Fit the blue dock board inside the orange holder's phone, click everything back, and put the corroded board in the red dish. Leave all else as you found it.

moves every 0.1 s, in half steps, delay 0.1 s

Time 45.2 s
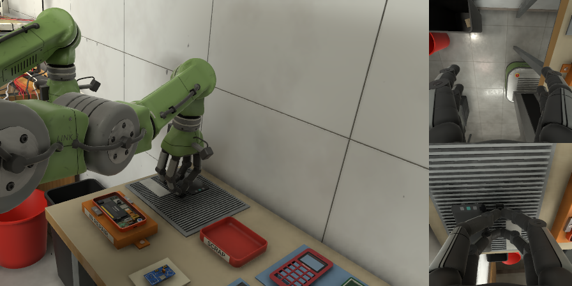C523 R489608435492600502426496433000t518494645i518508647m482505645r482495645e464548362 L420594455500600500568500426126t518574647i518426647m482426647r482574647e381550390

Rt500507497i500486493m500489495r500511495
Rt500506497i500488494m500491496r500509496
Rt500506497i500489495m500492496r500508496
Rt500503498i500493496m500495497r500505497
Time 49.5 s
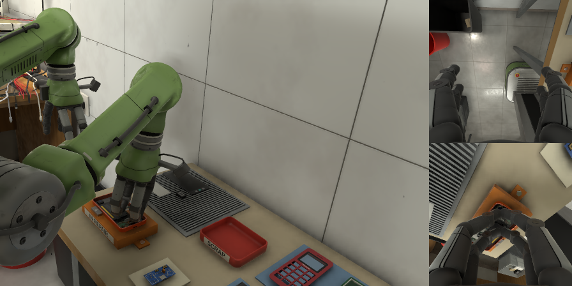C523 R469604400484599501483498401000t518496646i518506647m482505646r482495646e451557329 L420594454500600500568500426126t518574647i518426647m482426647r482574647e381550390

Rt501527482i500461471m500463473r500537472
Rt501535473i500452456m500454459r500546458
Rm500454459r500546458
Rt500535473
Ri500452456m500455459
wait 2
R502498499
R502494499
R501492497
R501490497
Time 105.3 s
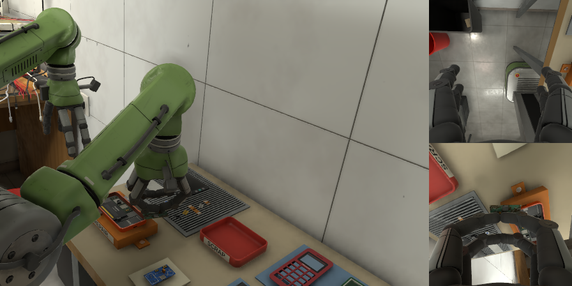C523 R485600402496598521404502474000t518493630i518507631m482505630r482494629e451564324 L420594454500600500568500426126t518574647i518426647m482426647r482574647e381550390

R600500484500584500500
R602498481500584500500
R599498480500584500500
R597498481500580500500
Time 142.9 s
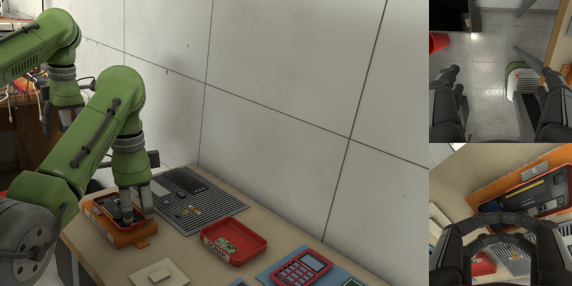C523 R473608401513599498470505595000t519494630i518506631m482506631r482494631e447569330 L420594455500600500568500426126t518574647i518426647m482426647r482574647e381550390

hold
hold
R510476505
R524460515502494499500
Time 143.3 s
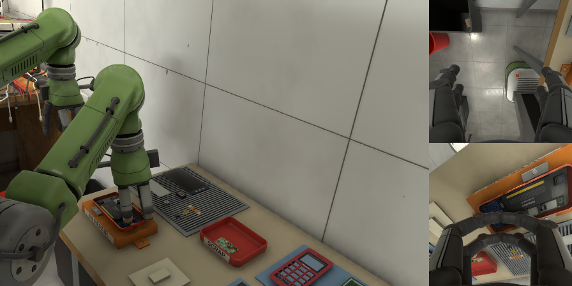C523 R473607400513599499470505595000t519494630i518506631m482506631r482494631e447569330 L420594455500600500568500426126t518574647i518426647m482426647r482574647e381550390

R557474537503486501500t500502499i500496498m500496498r500504498e527474541
R590500557503478503500e543476555
R609512570504472505500t500500499i500499498m500499498r500501498
R607516570506472504500t500498499i500502499m500502499r500498499
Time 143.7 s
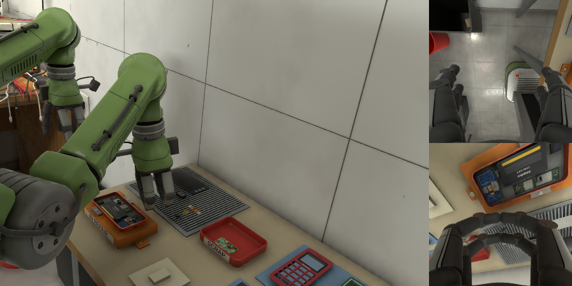C523 R484603408512599501461504592000t519494631i518506631m482506631r482494631e452564338 L420594454500600500568500426126t518574647i518426647m482426647r482574647e381550390

R590512557505476502500t500497500i500504500m500504500r500496500
R567508540504482501500
R534502520
hold
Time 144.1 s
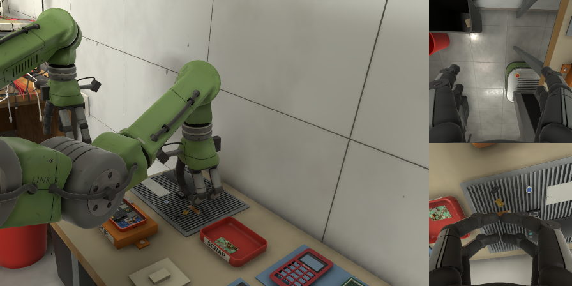C523 R503606420508600504446501584002t519491630i518509630m482509630r482491631e463559350 L420594455500600500568500426126t518574647i518426647m482426647r482574647e381550390

hold
R499500498
R500504500502500499500r500501500
R500520500
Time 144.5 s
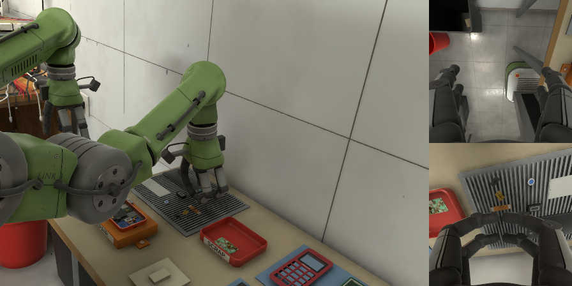C523 R504606421509599505445501584003t519491630i518510631m482510631r482490631e464559351 L420594454500600500568500426126t518574647i518426647m482426647r482574647e381550390

R498536501m500499500
R498532501
R497516499
R499508498
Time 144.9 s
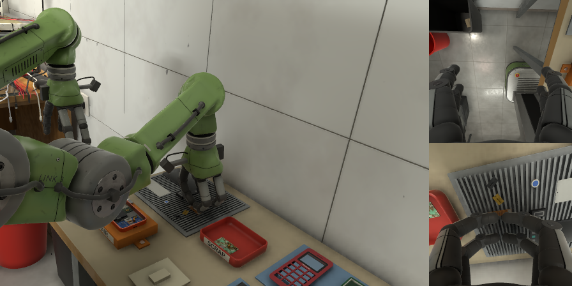C523 R504612422509599505445500584003t519490631i518510631m482510631r482491631e464560350 L420594455500600500568500426126t518574647i518426647m482426647r482574647e381550390

R499504496
hold
R499500498
hold
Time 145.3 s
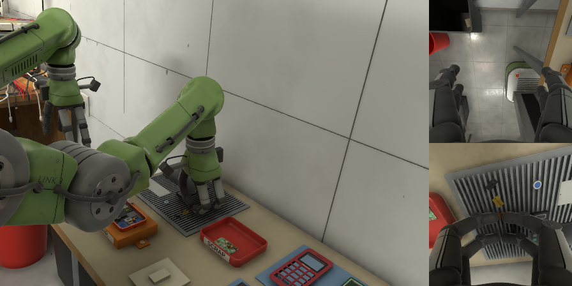C523 R504613422509599506445500584003t519490631i518510631m482509631r482491631e463561350 L420594455500600500568500426126t518574647i518426647m482426647r482574647e381550390

Rt500505500i500495500m500495500r500505500
hold
Ri500495500
Rt500500498i500497497m500497497r500503497
Rt500501498i500497497m500496496r500505496
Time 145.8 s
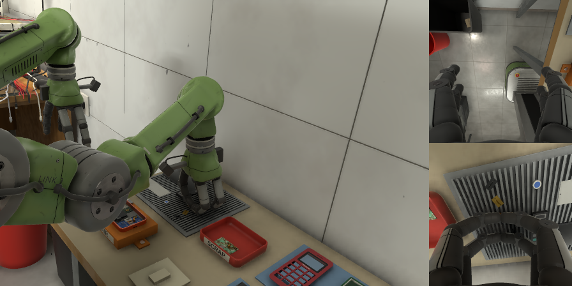C523 R504613422509599506445500584000t519494631i518507631m482507631r482493632e463561350 L420594455500600500568500426126t518574647i518426647m482426647r482574647e381550390

Rt500503498i500495497m500493496r500507496
Rt500504499i500495498
Rt500505498i500494497m500492496r500508496
Ri500492496
Rt500505497i500491495m500491495r500509495
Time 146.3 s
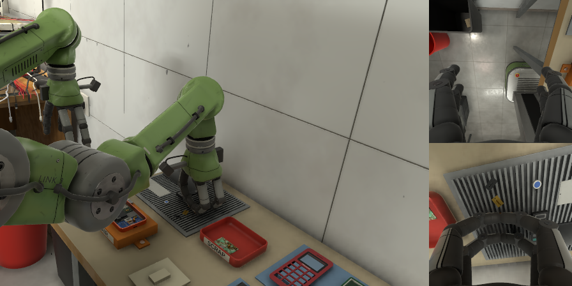C523 R504613422509599506445500584000t519494630i518506630m482506631r482494631e463561350 L420594455500600500568500426126t518574647i518426647m482426647r482574647e381550390

Rt500506496m500490494r500510494
Ri500490494m500489494r500511494
hold
Rt500507496i500489493m500488493r500512493
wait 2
R499498498
R499496498
R499490498
R499486498
R499480498
R499478498
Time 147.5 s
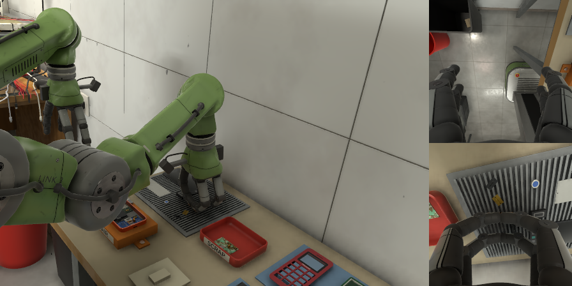C523 R504611422509599506445500584000t519495631i518506631m482506631r482494631e463561350 L420594455500600500568500426126t518574647i518426647m482426647r482574647e381550390

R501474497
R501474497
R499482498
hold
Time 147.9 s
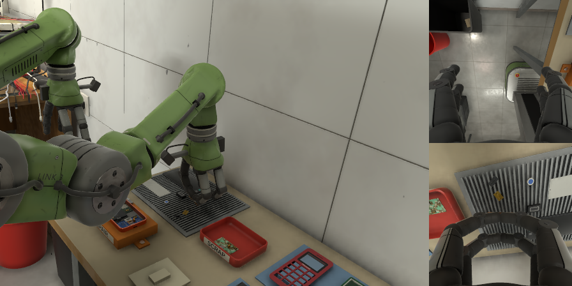C523 R504606422509599506445500584000t519494631i518506631m482506631r482494631e464559350 L420594455500600500568500426126t518574647i518426647m482426647r482574647e381550390

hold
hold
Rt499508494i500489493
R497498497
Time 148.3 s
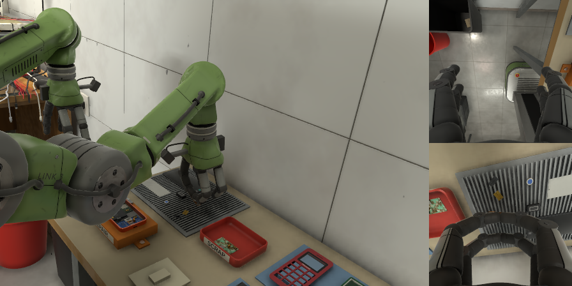C523 R504606422509599506445500584000t519494631i518506630m482506631r482494631e464559351 L420594455500600500568500426126t518574647i518426647m482426647r482574647e381550390

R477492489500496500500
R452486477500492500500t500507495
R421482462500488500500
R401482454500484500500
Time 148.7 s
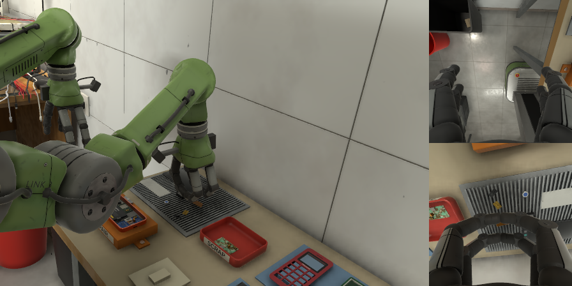C523 R498604419509599506442500582000t518495630i518506630m482506631r482494631e461560348 L420594455500600500568500426126t518574647i518426647m482426647r482574647e381550390

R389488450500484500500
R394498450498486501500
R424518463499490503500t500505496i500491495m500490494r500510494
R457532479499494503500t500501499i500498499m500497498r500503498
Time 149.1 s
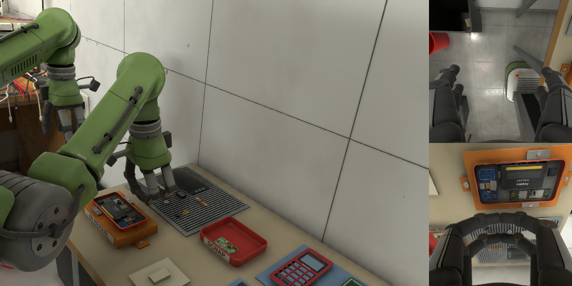C523 R476602409509599508434500575000t518495630i518506630m482506631r482494631e450565336 L419594454500600500568500426126t518574647i518426647m482426647r482574647e381550390

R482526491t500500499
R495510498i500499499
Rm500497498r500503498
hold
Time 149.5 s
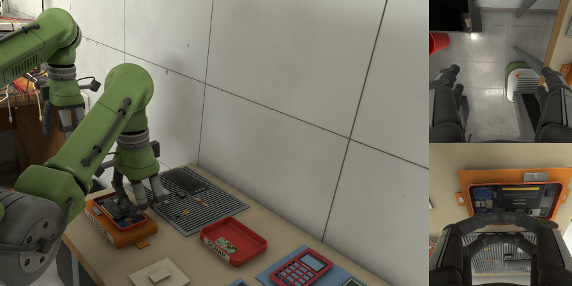C523 R473607408508599507433500574000t518493630i518506630m482506631r482494631e448568332 L420594455500600500568500426126t518574647i518426647m482426647r482574647e381550391

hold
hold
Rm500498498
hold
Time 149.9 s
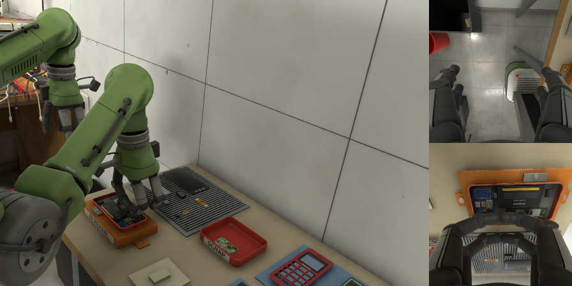C523 R473607408508599507433500574000t518493630i518506630m482506631r482494631e448568332 L420594455500600500568500426126t518574647i518426647m482426647r482574647e381550390

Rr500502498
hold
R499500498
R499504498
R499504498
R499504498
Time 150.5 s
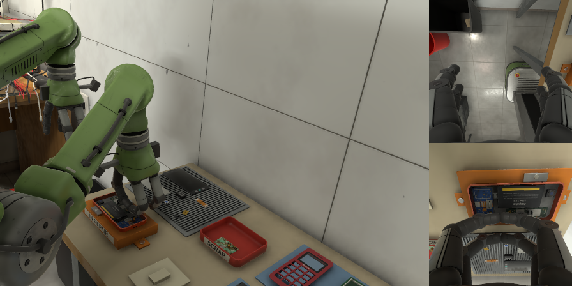C523 R473607408508599507433500574000t518493630i518506630m482507630r482494630e448568332 L420594455500600500568500426126t518574647i518426647m482426647r482574647e381550390

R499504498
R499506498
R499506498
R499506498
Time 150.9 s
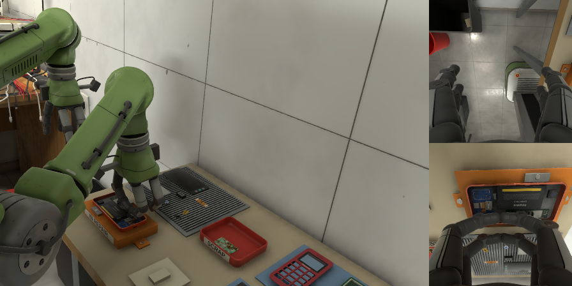C523 R473608408508599507433500574000t518493630i518506630m482507630r482494630e448569332 L420594455500600500568500426126t518574647i518426647m482426647r482574647e381550390

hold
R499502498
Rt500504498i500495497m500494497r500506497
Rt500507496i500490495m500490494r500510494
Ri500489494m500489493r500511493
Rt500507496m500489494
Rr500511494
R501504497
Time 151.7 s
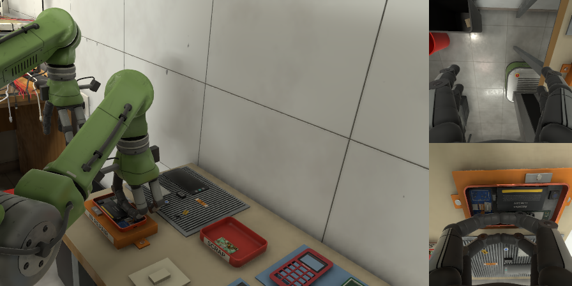C523 R472609408508599507433500574000t518495630i518505629m482506630r482494630e448569332 L420594455500600500568500426126t518574647i518426647m482426647r482574647e381550390

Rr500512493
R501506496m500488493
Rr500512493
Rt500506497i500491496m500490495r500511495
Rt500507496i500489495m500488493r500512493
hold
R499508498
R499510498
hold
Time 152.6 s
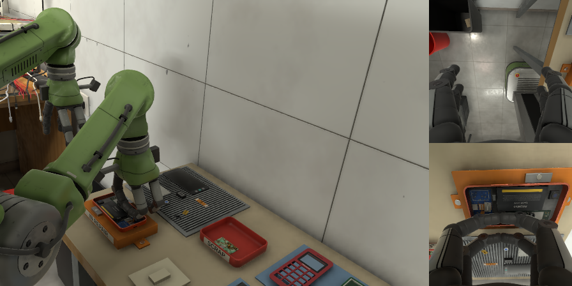C523 R472610408507599507433500574000t518494630i518505629m482506631r482495631e448569332 L420594454500600500568500426126t518574647i518426647m482426647r482574647e381550391

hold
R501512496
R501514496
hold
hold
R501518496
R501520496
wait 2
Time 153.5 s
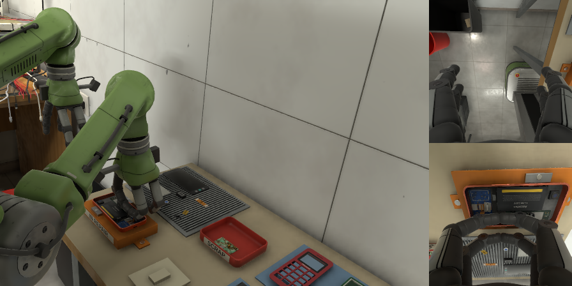C523 R472610408507599508433499574000t518494629i518505628m482506631r482495631e448569332 L419594454500600500568500426126t518574647i518426647m482426647r482574647e381550391

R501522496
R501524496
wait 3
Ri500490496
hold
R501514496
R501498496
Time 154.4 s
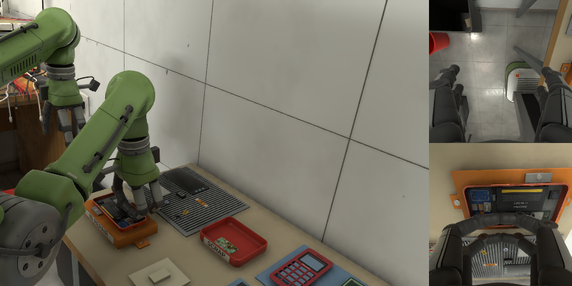C523 R472610408507599508432499574000t518494628i518505628m482506631r482495631e448569332 L419594454500600500568500426126t518574647i518426647m482426647r482574647e381551391

R501490496
R499488498
Rt500506497i500491495m500489494r500510494
R499494496t500502499i500497498m500495497r500504497
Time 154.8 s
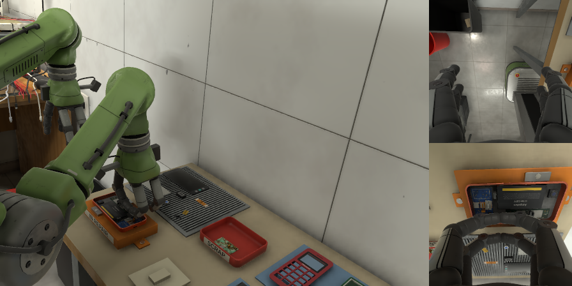C523 R473608408507599507433500574000t518494630i518505630m482506631r482495631e448569332 L420594455500600500568500426126t518574647i518426647m482426647r482574647e381551391

Rt500497500i500503500m500502499r500498499
R499498498t501496500i500504501m500504500r500496500
hold
hold
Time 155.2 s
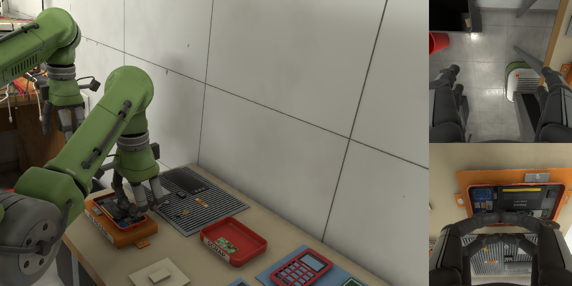C523 R473608408508599507433500574001t518491630i518508630m482508630r482492631e448568332 L420594455500600500568500426126t518574647i518426647m482426647r482574647e381550390

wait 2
R499498498
R499496498
R499488498
R499480498
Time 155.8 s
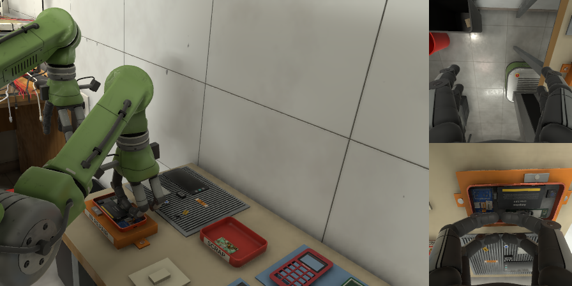C523 R472608408508599507433500574003t519490631i518509631m482510631r482491631e448568332 L420594455500600500568500426126t518574647i518426647m482426647r482574647e381550390

R499474498
R499470498
R501476497
R501488497
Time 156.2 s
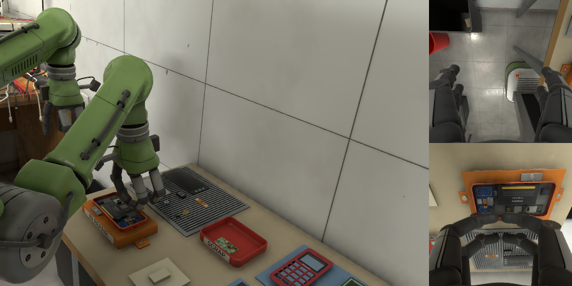C523 R472603408508599507433500574003t519490631i518509631m482510631r482491631e448566333 L420594455500600500568500426126t518574647i518426647m482426647r482574647e381550390

hold
hold
R524502513500502500500
R551506531500506500500
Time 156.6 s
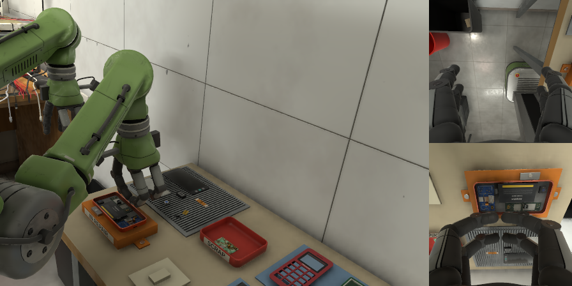C523 R473601408508599507433500574003t519490631i518509631m482510631r482491631e448566333 L420594455500600500568500426126t518574647i518426647m482426647r482574647e381550390

R580510548500510500500
R600512560502512499500
R608512566502512499500
R607510564502512499500
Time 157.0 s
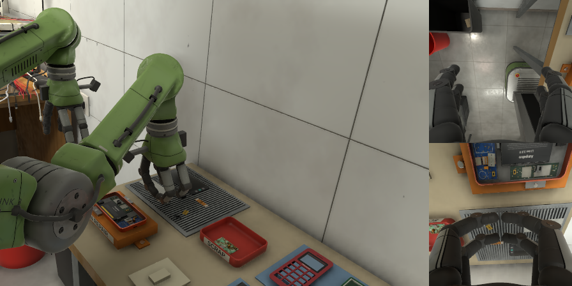C523 R488604417508600506437500578003t519490631i518509631m482510631r482491631e456563344 L420594455500600500568500426126t518574647i518426647m482426647r482574647e381551390

R590508551502510499500
R566504538503508497500
R534502520
hold
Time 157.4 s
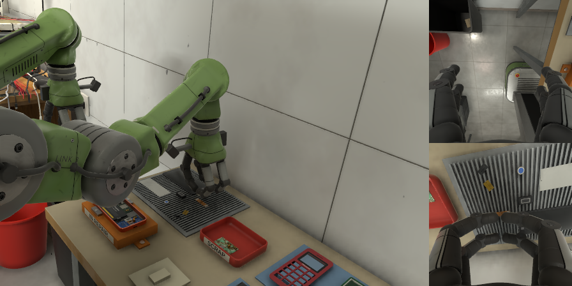C523 R506606428508600505443500582003t519490631i518509631m482510631r482491631e467555357 L420594455500600500568500426126t518574647i518426647m482426647r482574647e381550390

R501500497502500499500
hold
R499502498
R499520498500502500500
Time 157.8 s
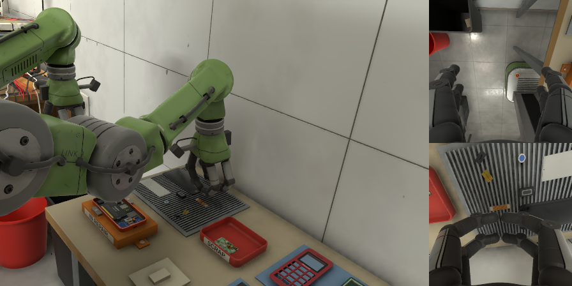C523 R508606429509599506444500583003t519490631i518509631m482510631r482491631e467555358 L420594454500600500568500426126t518574647i518426647m482426647r482574647e381550390

R499536496500504500500
R501532496
R501516497
R499506498
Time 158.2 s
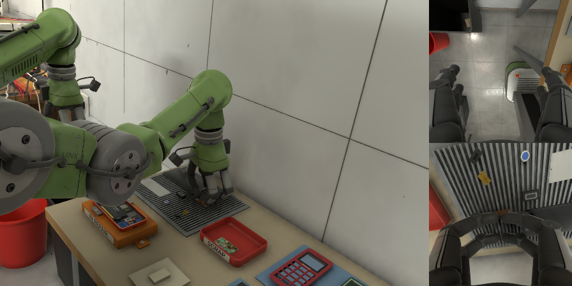C523 R508612429509599506445500584003t519490631i518509631m482510631r482491631e467556357 L420594455500600500568500426126t518574647i518426647m482426647r482574647e381550390

R499504498
hold
hold
Rt500503500i500497500m500497500r500503500
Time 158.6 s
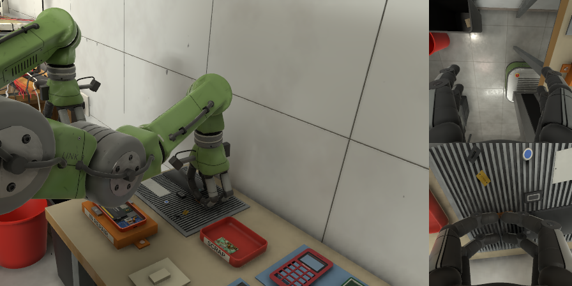C523 R508613429509599506445500584003t519490631i518509631m482510631r482491631e467557357 L420594455500600500568500426126t518574647i518426647m482426647r482574647e381550390

Rt500505500i500495500m500495500r500505500
Rt500505500m500495500
Rt500501499i500497498m500497498r500503498
Rt500503498i500495496m500495496r500506496
Ri500494496m500494496
